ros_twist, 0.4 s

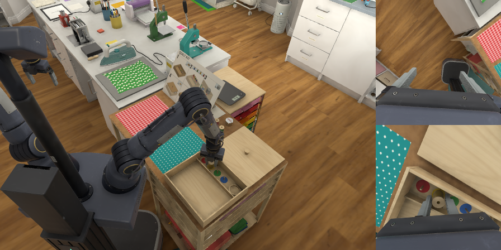R 277 -516 36, 0 -1 -100, -18 -98 1, 33. L 461 352 332, 0 0 -100, 0 -100 0, 110. Base. Camera -479 -494 1156, 66 9 -74, 12 -99 0

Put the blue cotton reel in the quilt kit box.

right_twist: {linear: {x: 0.015, y: -0.002, z: 0.123}, angular: {x: 0.00, y: 0.00, z: -0.02}}
right_gripper: {position: 0.033}
left_twist: {linear: {x: 0.000, y: 0.000, z: 0.000}, angular: {x: 0.00, y: 0.00, z: 0.00}}
left_gripper: {position: 0.110}
cmd_vel: {linear: {x: 0.000, y: 0.000}, angular: {z: 0.000}}
